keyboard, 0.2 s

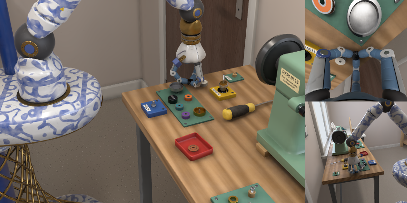R 103 735 1285, 0 100 0, -48 0 88, 14, tips 0 -17 132, 13 7 132, -11 6 132. Base. Camera 738, -1 53 85, 100 3 0

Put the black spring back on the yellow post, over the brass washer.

> x14 middle -1 1 1
